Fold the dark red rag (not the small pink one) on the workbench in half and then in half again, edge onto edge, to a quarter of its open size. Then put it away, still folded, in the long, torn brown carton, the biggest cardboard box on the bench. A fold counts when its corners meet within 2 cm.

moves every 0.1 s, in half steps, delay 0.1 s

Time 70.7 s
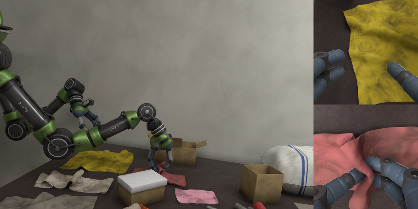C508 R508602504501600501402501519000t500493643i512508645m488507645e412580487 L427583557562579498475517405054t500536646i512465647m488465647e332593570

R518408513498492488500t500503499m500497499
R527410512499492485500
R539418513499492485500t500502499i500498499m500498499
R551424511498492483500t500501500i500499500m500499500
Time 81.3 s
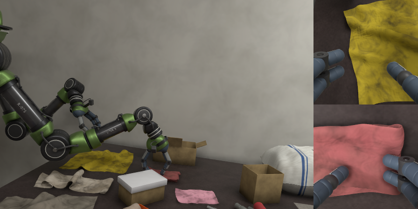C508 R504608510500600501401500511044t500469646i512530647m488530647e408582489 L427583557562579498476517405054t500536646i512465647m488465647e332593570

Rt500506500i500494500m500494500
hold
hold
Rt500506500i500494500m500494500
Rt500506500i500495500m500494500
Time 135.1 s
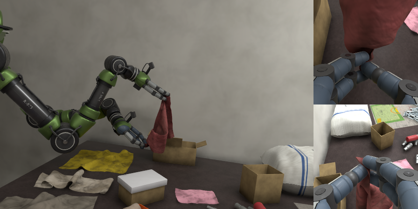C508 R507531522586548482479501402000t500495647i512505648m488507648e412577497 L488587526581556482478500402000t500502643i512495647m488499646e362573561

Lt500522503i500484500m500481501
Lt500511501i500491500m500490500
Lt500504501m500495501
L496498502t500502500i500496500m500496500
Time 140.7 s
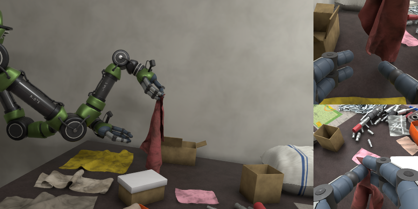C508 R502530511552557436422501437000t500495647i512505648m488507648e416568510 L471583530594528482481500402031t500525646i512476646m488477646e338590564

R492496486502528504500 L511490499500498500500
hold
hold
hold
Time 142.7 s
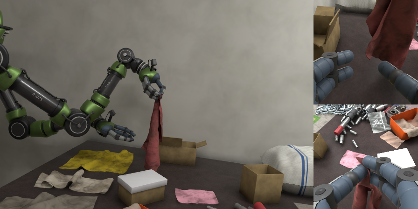C508 R500530508538559429412500453000t500495647i512505648m488506648e418565512 L473582530595528483482500402031t500525646i512476646m488477646e340589563

hold
hold
hold
hold
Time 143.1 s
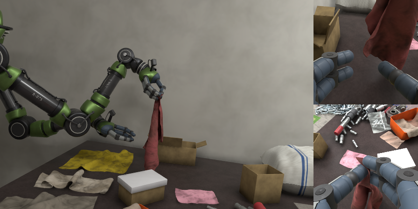C508 R500530508538559429412500453000t500495647i512505648m488506648e418565512 L473582530595528483482500402031t500525646i512476646m488477646e340589563

hold
hold
hold
hold
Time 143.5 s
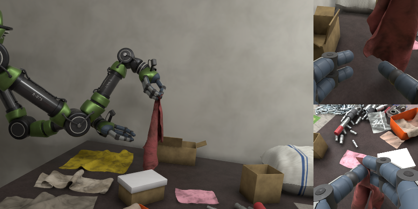C508 R500530508538559429412500453000t500495647i512505648m488506648e418565512 L473582530595528483482500402031t500525646i512476646m488477646e340589563

hold
hold
hold
hold
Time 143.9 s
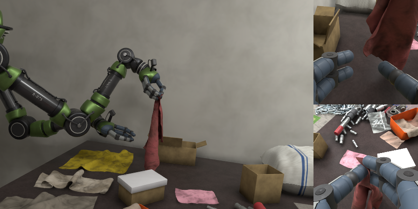C508 R500530508538559429412500453000t500495647i512505648m488506648e418565512 L473582530595528483482500402031t500525646i512476646m488477646e340589563

hold
hold
hold
hold
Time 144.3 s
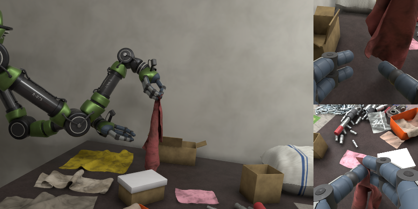C508 R500530508538559429412500453000t500495647i512505648m488506648e418565512 L473582530595528483482500402031t500525646i512476646m488477646e340589563

hold
hold
hold
hold
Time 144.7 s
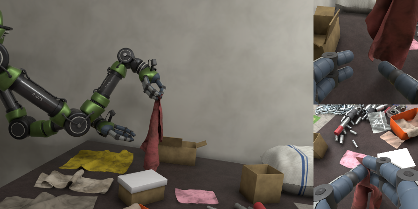C508 R500530508538559429412500453000t500495647i512505648m488506648e418565512 L473582530595528483482500402031t500525646i512476646m488477646e340589563

hold
hold
hold
hold
hold
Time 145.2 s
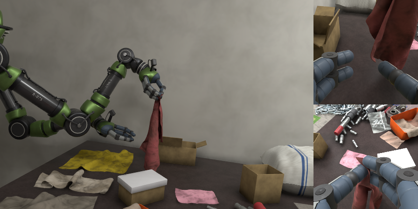C508 R500530508538559429412500453000t500495647i512505648m488506648e418565512 L473582530595528483482500402031t500525646i512476646m488477646e340589563

hold
hold
hold
hold
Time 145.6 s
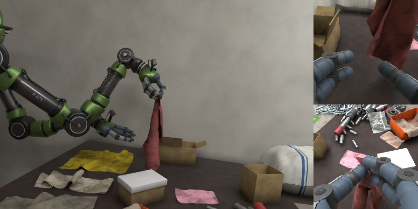C508 R500530508538559429412500453000t500495647i512505648m488506648e418565512 L473582530595528483482500402031t500525646i512476646m488477646e340589563

hold
hold
hold
hold
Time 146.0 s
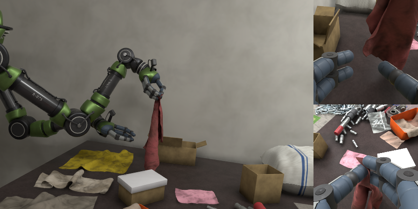C508 R500530508538559429412500453000t500495647i512505648m488506648e418565512 L473582530595528483482500402031t500525646i512476646m488477646e340589563

hold
hold
hold
L518506499501508502500t500501500i500499500m500499500
L538514498500518504500t500502500i500498500m500498500
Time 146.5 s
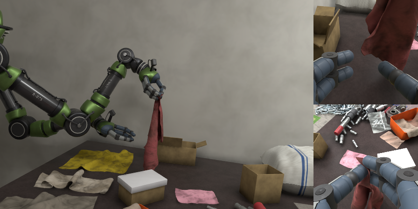C508 R500530508538559429412500453000t500495647i512505648m488506648e418565512 L473582530595528483482500402031t500525646i512476646m488477646e340589563

L554518498501524506500
L555520497502526508500
L549516494501520506500
L543512490500514504500
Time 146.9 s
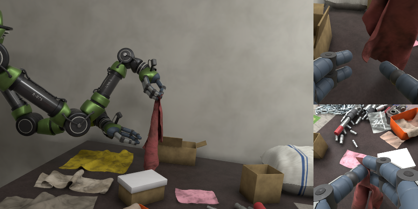C508 R500530508538559429412500453000t500495647i512505648m488506648e418565512 L481585529591531472471500404035t500526646i512475646m488475646e350583564

L536510487
L533510484
L530510484
L528508485
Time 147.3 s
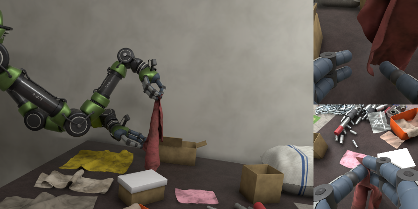C508 R500530508538559429412500453000t500495647i512505648m488506648e418565512 L488587526589532467465500406035t500527646i512474646m488475646e358576564

L518504490
hold
hold
hold
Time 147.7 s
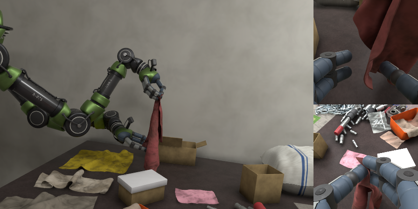C508 R500530508538559429412500453000t500495647i512505648m488506648e418565512 L492589524589533467465500406035t500527646i512474646m488475646e362573563

hold
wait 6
Lt500498500i500501500m500501500
Lt500495500i500504500m500505500
Lt500495500
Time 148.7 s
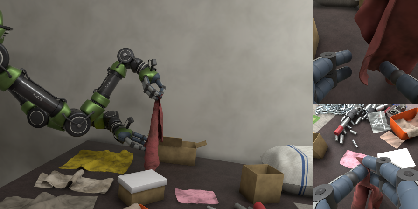C508 R500530508538559429412500453000t500495647i512505648m488506648e418565512 L492588524589533467465500406035t500526646i512474646m488475646e362573563

Lt500495500i500504500m500505500
Lt500495500i500504500m500505500
Lt500495500i500504500m500505500
Lt500495500i500504500m500505500
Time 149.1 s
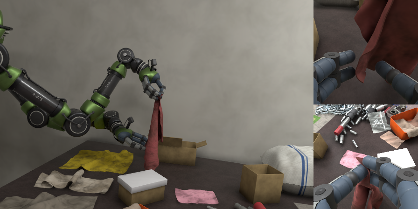C508 R500530508538559429412500453000t500495647i512505648m488506648e418565512 L492588524589533467465500406024t500520646i512479646m488480646e362573563

Lt500495500i500504500m500505500
Lt500495500i500504500m500505500
Lt500495500i500504500m500505500
Lt500495500i500504500m500505500
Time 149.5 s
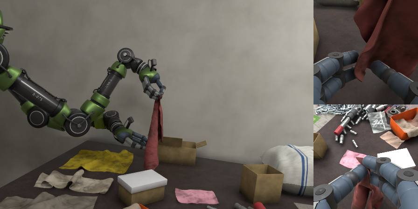C508 R500530508538559429412500453000t500495647i512505648m488506648e418565512 L492588524589533467465500406013t500514646i512483646m488486647e362573563

Lt500495500i500504500m500505500
Lt500495500i500504500m500505500
Lt500494500i500504500m500505500
Lt500494500i500504500m500505500
